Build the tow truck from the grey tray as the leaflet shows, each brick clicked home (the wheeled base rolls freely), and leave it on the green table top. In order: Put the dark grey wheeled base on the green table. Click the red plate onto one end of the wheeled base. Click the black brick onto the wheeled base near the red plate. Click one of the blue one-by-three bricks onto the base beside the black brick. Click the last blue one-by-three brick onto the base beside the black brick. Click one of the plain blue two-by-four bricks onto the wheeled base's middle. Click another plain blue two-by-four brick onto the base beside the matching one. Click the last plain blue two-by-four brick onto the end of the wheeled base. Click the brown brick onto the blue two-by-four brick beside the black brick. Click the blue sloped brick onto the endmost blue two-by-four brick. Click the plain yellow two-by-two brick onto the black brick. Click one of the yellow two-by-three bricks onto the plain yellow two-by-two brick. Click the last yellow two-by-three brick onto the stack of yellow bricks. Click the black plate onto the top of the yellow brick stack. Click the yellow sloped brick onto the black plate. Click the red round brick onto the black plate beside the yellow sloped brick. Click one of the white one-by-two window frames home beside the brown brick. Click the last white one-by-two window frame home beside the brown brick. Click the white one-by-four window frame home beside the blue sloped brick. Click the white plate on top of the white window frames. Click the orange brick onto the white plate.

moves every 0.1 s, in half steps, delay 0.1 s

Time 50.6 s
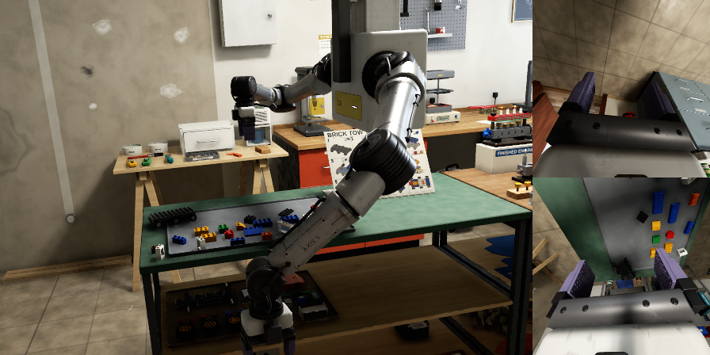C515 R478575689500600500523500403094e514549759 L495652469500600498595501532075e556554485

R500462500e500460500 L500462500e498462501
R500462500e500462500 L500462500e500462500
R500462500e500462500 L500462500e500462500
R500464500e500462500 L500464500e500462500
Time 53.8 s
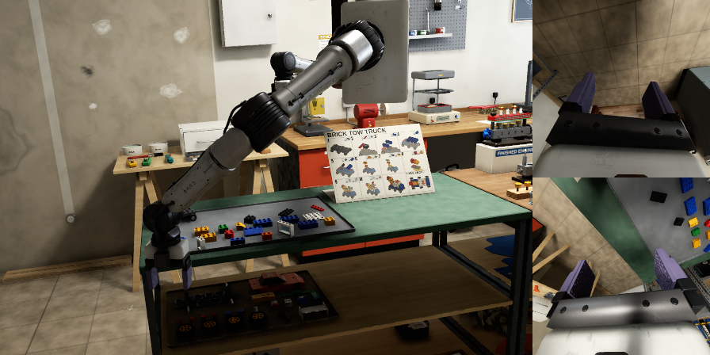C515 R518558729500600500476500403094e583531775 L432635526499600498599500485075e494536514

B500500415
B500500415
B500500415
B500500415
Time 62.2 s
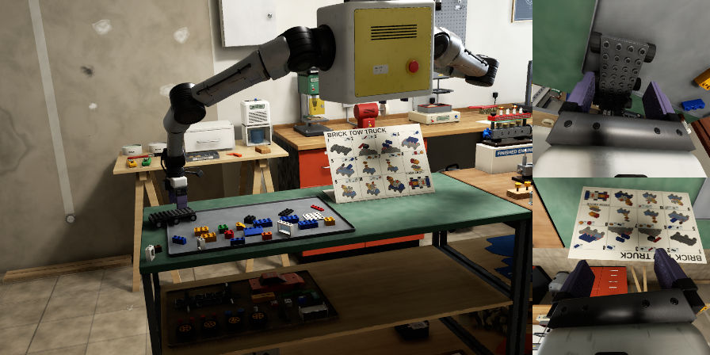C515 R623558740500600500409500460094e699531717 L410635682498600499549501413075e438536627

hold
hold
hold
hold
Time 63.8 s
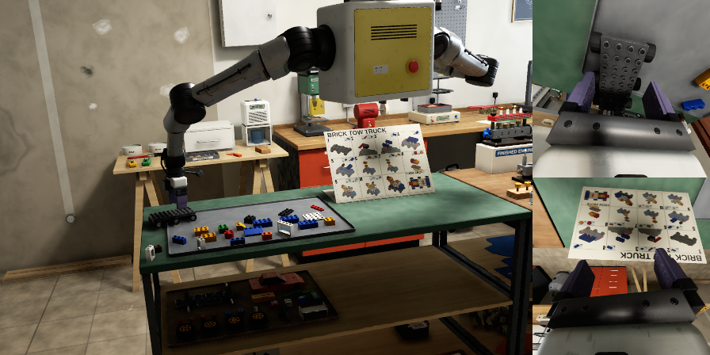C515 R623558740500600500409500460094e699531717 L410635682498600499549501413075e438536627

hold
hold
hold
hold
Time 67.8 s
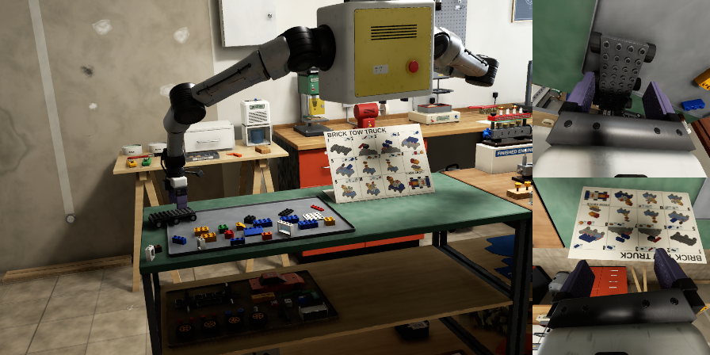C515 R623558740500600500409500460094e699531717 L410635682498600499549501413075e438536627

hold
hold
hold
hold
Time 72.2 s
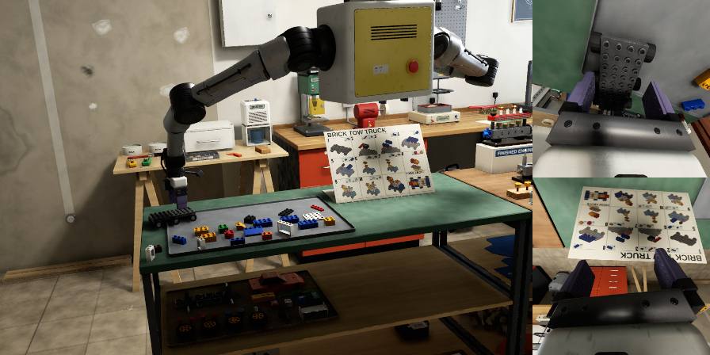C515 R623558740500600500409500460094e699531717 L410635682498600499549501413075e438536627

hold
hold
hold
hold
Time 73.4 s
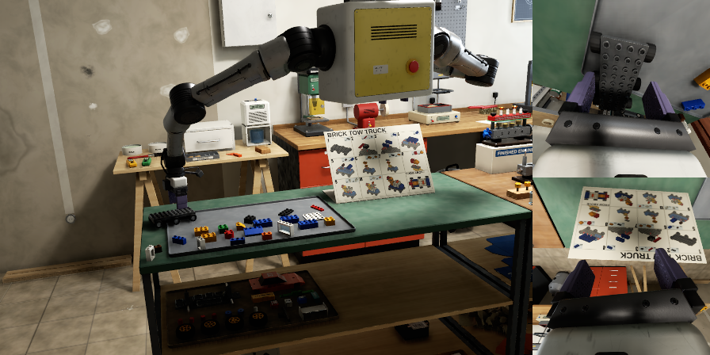C515 R623558740500600500409500460094e699531717 L410635682498600499549501413075e438536627

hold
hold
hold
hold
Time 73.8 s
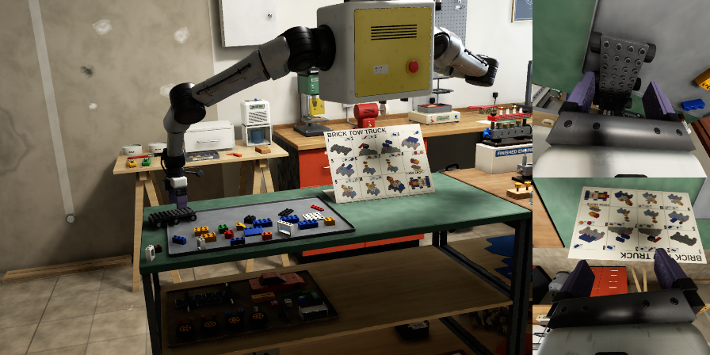C515 R623558740500600500409500460094e699531717 L410635682498600499549501413075e438536627

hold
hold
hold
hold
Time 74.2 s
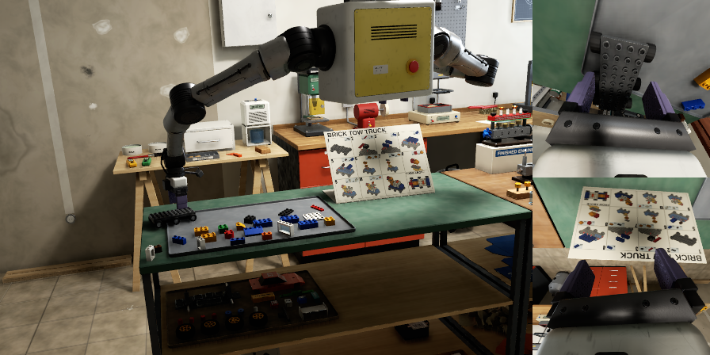C515 R623558740500600500409500460094e699531717 L410635682498600499549501413075e438536627

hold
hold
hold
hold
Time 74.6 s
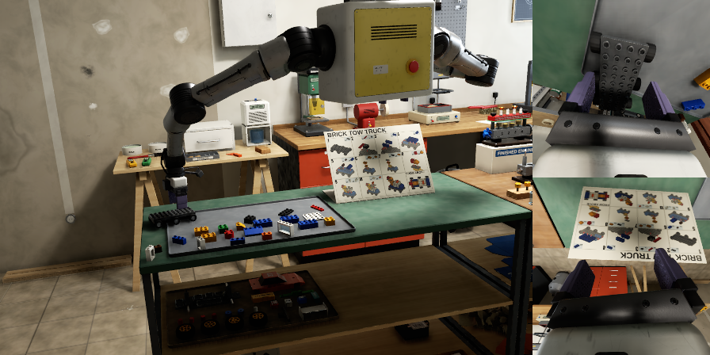C515 R623558740500600500409500460094e699531717 L410635682498600499549501413075e438536627

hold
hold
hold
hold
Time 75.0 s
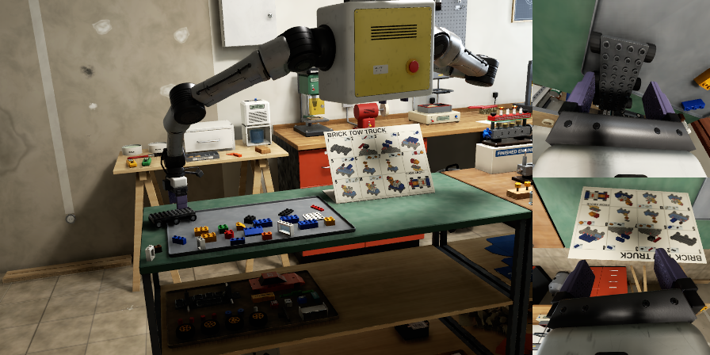C515 R623558740500600500409500460094e699531717 L410635682498600499549501413075e438536627

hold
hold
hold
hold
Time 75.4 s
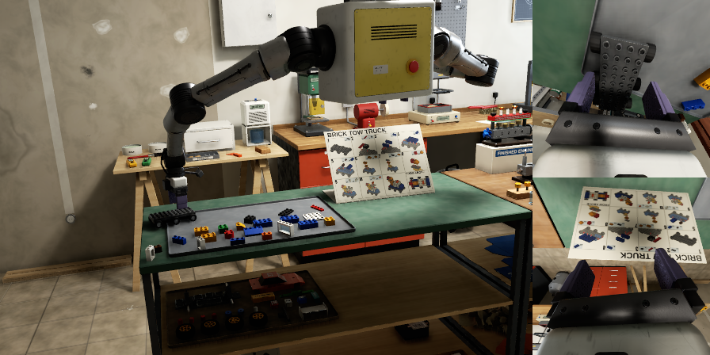C515 R623558740500600500409500460094e699531717 L410635682498600499549501413075e438536627

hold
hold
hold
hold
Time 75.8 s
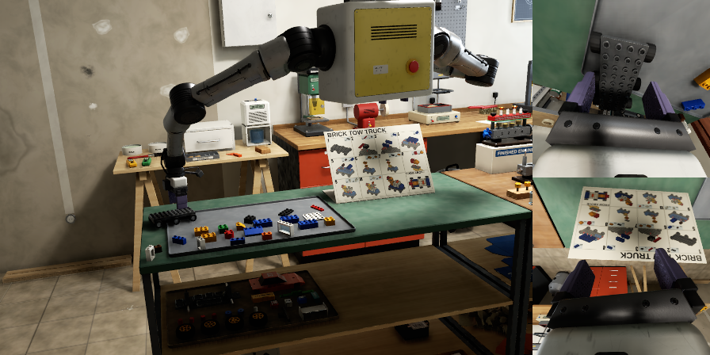C515 R623558740500600500409500460094e699531717 L410635682498600499549501413075e438536627

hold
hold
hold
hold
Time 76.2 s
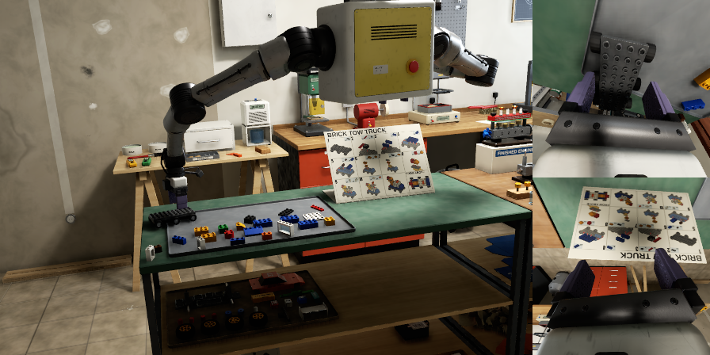C515 R623558740500600500409500460094e699531717 L410635682498600499549501413075e438536627

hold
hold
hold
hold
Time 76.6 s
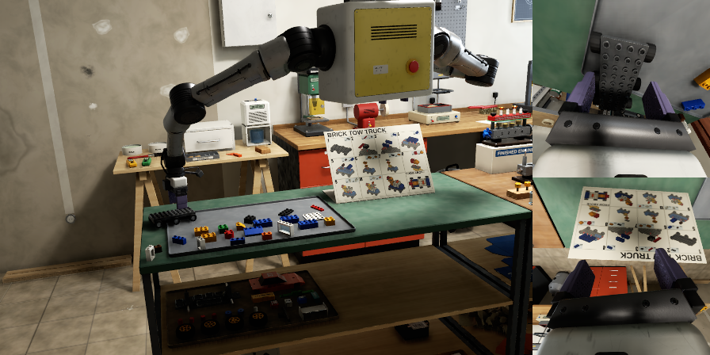C515 R623558740500600500409500460094e699531717 L410635682498600499549501413075e438536627

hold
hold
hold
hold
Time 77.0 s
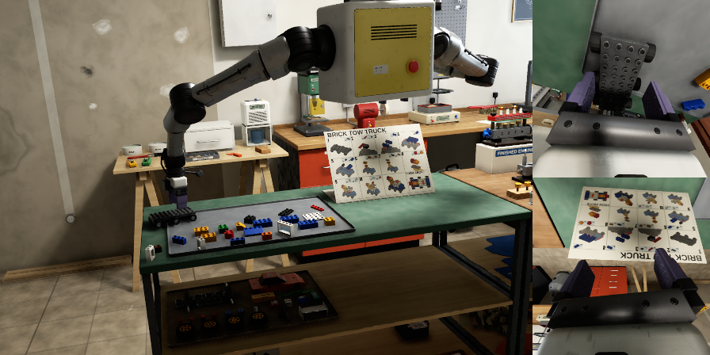C515 R623558740500600500409500460094e699531717 L410635682498600499549501413075e438536627

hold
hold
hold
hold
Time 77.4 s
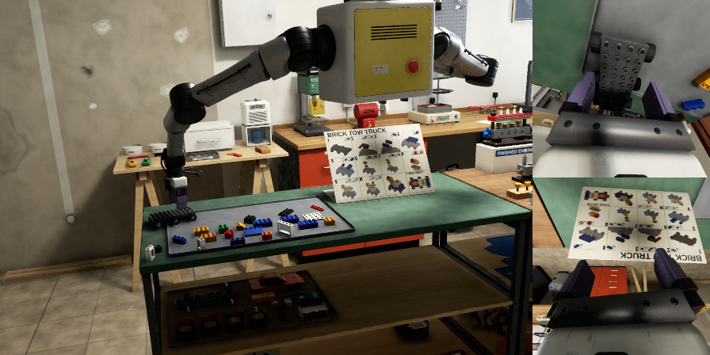C515 R623558740500600500409500460094e699531717 L410635682498600499549501413075e438536627

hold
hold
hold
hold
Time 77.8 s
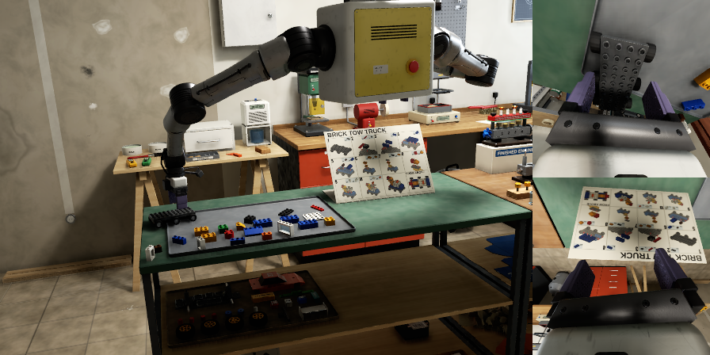C515 R623558740500600500409500460094e699531717 L410635682498600499549501413075e438536627

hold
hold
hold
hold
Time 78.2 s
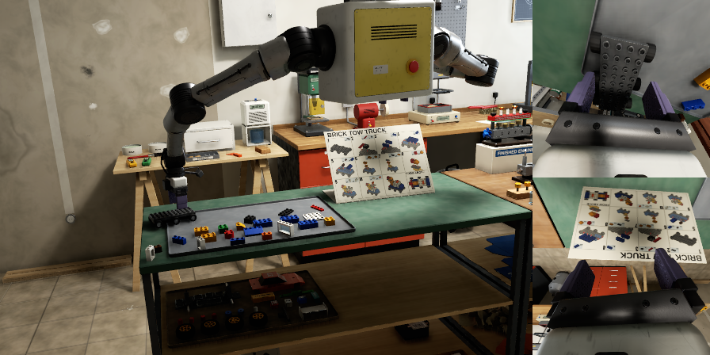C515 R623558740500600500409500460094e699531717 L410635682498600499549501413075e438536627

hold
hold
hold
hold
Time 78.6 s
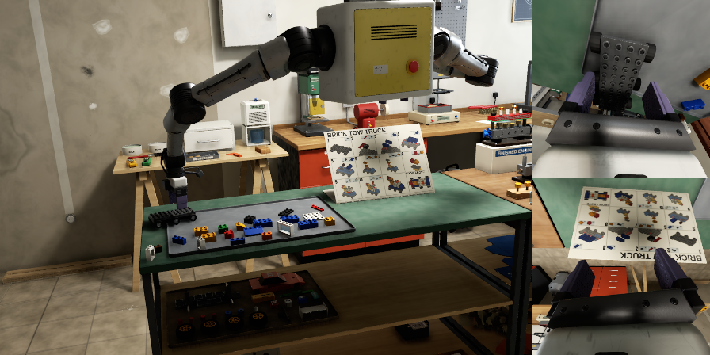C515 R623558740500600500409500460094e699531717 L410635682498600499549501413075e438536627

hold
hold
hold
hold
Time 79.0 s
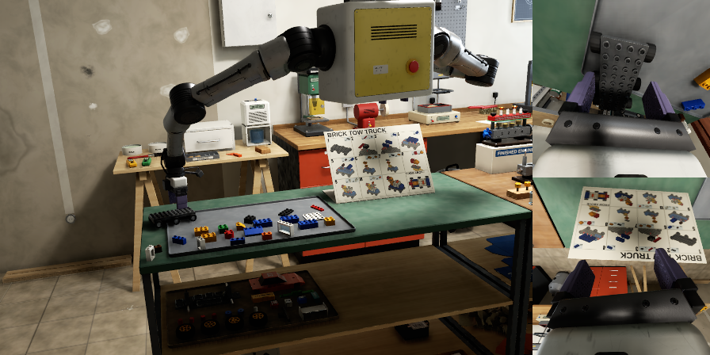C515 R623558740500600500409500460094e699531717 L410635682498600499549501413075e438536627

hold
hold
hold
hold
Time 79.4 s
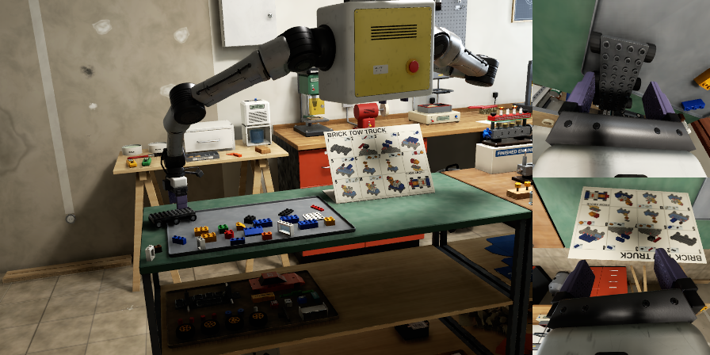C515 R623558740500600500409500460094e699531717 L410635682498600499549501413075e438536627

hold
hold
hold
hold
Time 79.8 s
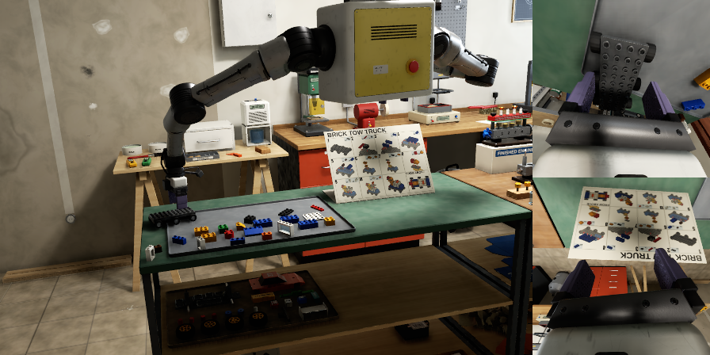C515 R623558740500600500409500460094e699531717 L410635682498600499549501413075e438536627

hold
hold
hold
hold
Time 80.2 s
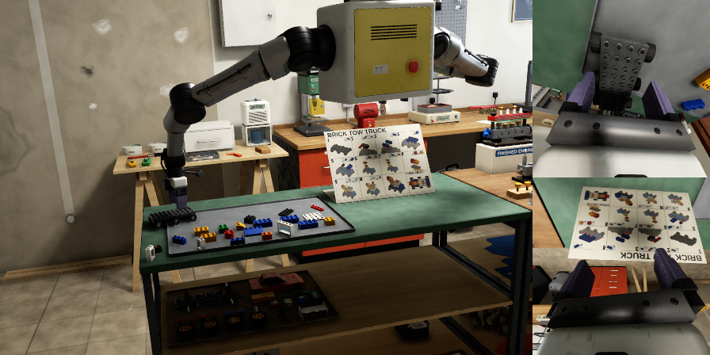C515 R623558740500600500409500460094e699531717 L410635682498600499549501413075e438536627

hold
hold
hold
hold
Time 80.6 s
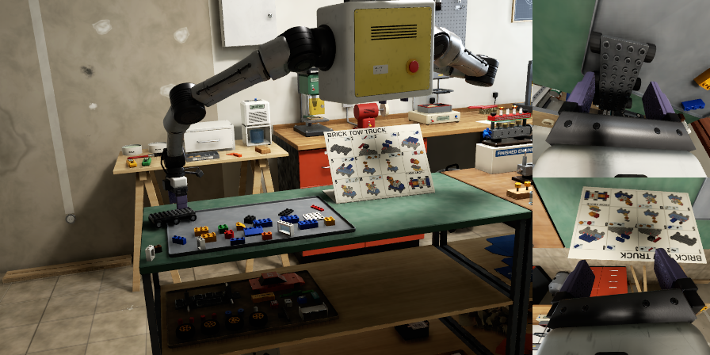C515 R623558740500600500409500460094e699531717 L410635682498600499549501413075e438536627

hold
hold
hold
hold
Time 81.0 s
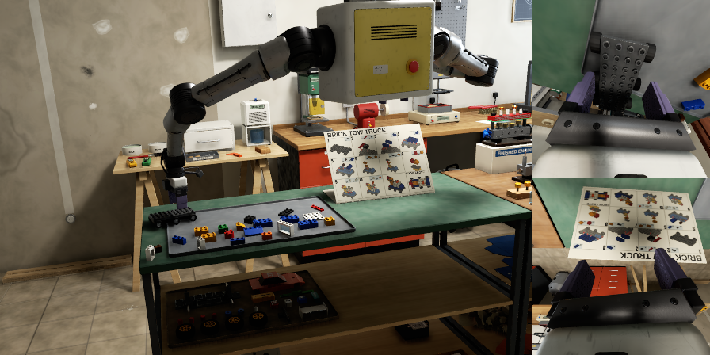C515 R623558740500600500409500460094e699531717 L410635682498600499549501413075e438536627

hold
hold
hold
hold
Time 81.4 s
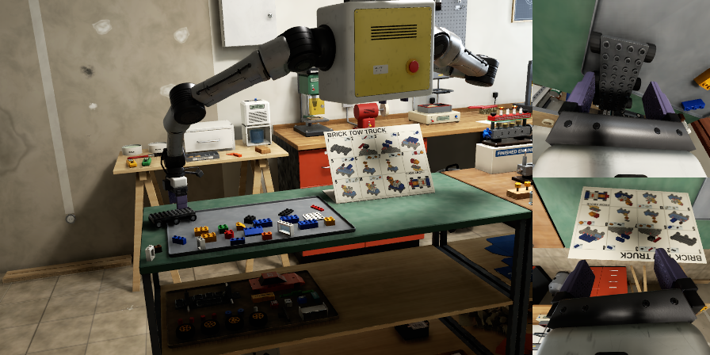C515 R623558740500600500409500460094e699531717 L410635682498600499549501413075e438536627

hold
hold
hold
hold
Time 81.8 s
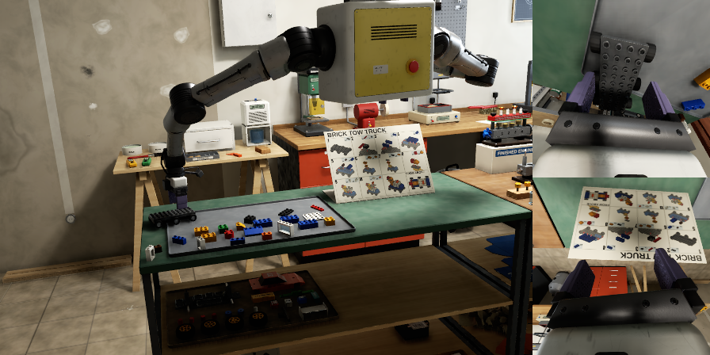C515 R623558740500600500409500460094e699531717 L410635682498600499549501413075e438536627

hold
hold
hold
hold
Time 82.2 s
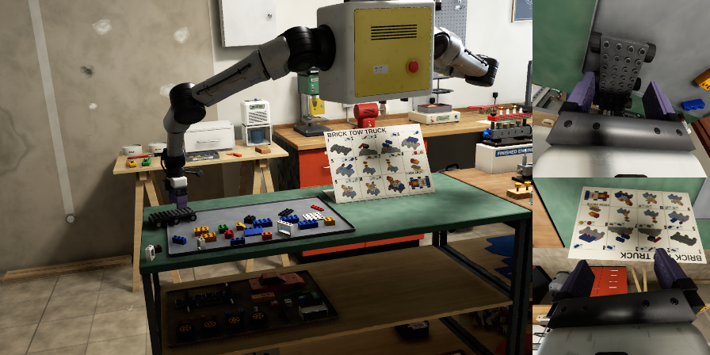C515 R623558740500600500409500460094e699531717 L410635682498600499549501413075e438536627

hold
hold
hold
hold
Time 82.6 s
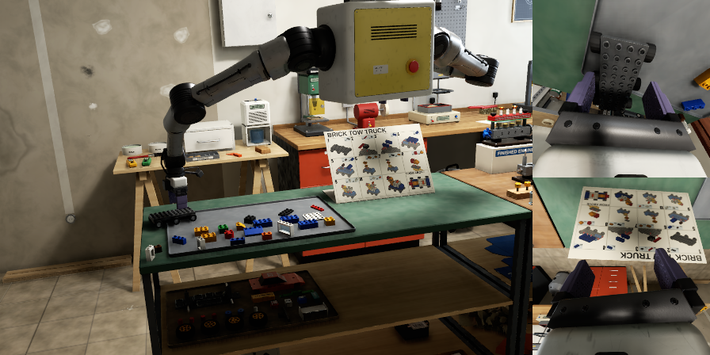C515 R623558740500600500409500460094e699531717 L410635682498600499549501413075e438536627

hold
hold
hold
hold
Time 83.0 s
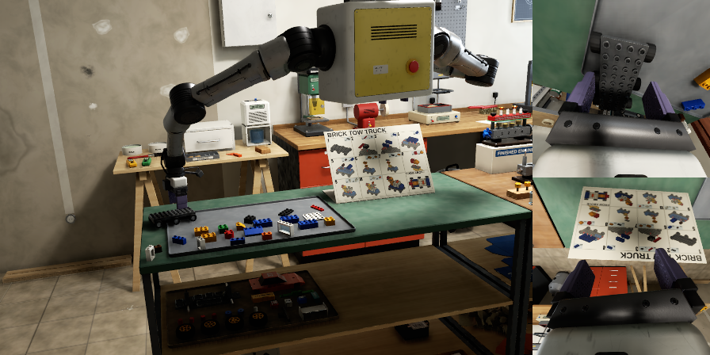C515 R623558740500600500409500460094e699531717 L410635682498600499549501413075e438536627

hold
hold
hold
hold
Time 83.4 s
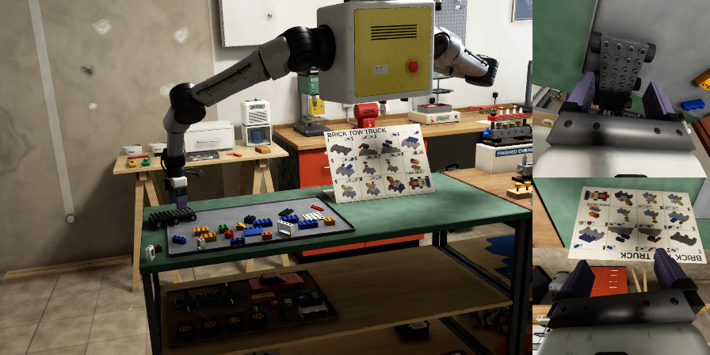C515 R623558740500600500409500460094e699531717 L410635682498600499549501413075e438536627

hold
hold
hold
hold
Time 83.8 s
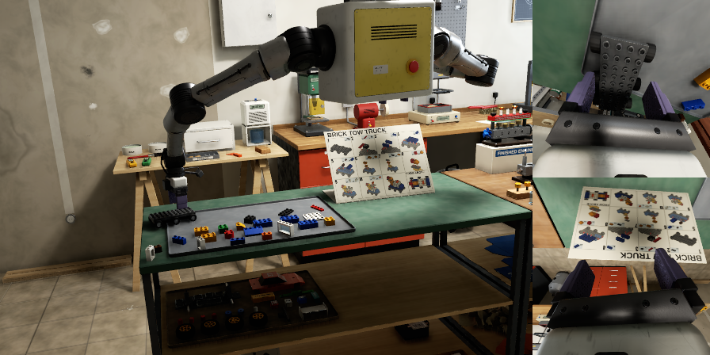C515 R623558740500600500409500460094e699531717 L410635682498600499549501413075e438536627

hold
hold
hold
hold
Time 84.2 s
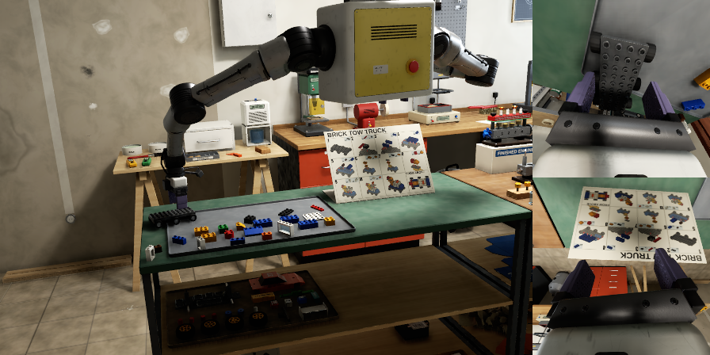C515 R623558740500600500409500460094e699531717 L410635682498600499549501413075e438536627

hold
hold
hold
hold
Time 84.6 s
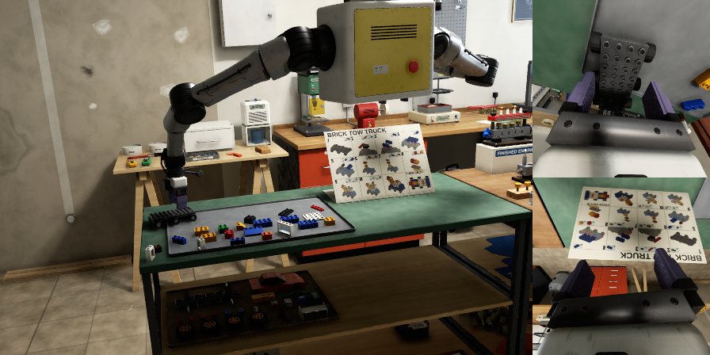C515 R623558740500600500409500460094e699531717 L410635682498600499549501413075e438536627

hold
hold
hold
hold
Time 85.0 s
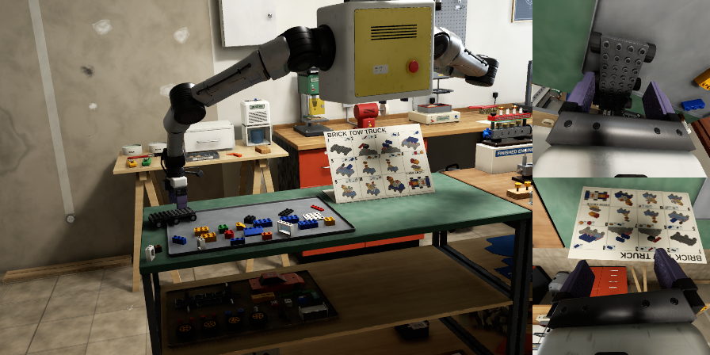C515 R623558740500600500409500460094e699531717 L410635682498600499549501413075e438536627

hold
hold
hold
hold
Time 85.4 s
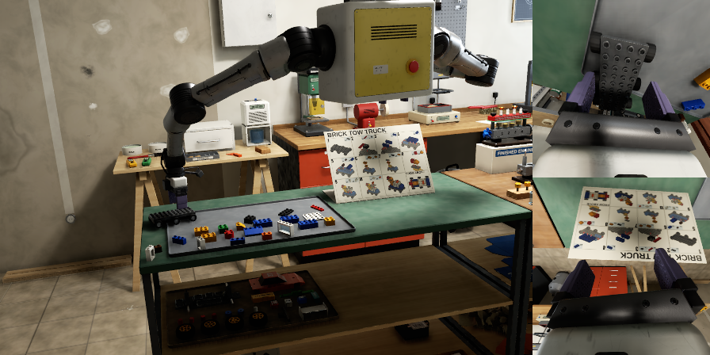C515 R623558740500600500409500460094e699531717 L410635682498600499549501413075e438536627

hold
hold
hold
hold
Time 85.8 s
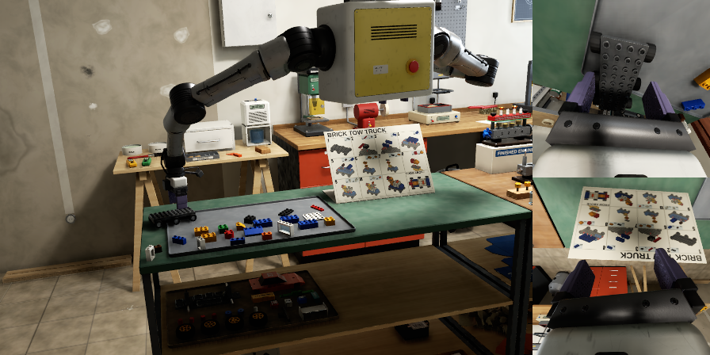C515 R623558740500600500409500460094e699531717 L410635682498600499549501413075e438536627

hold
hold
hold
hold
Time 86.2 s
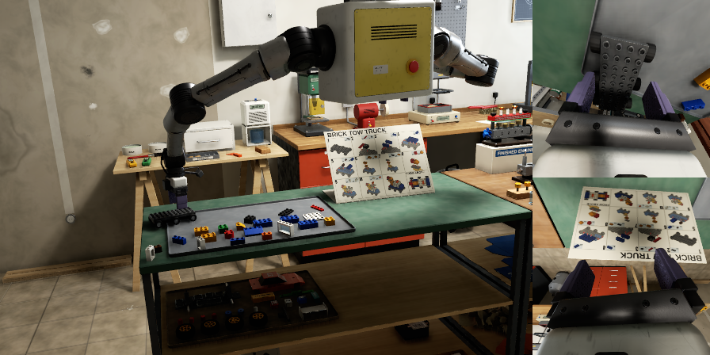C515 R623558740500600500409500460094e699531717 L410635682498600499549501413075e438536627

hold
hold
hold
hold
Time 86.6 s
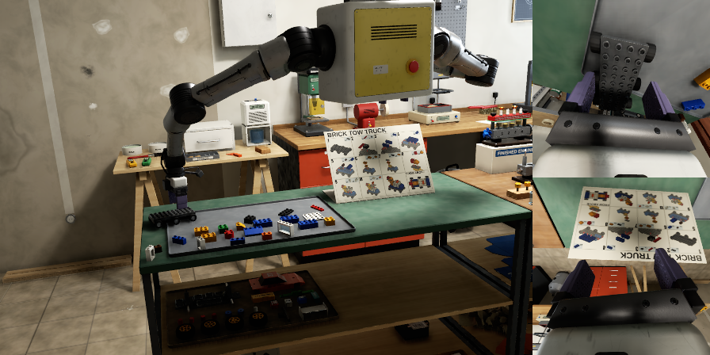C515 R623558740500600500409500460094e699531717 L410635682498600499549501413075e438536627

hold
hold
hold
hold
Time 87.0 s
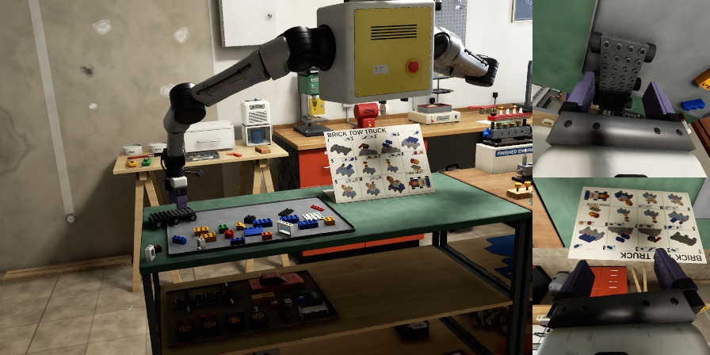C515 R623558740500600500409500460094e699531717 L410635682498600499549501413075e438536627

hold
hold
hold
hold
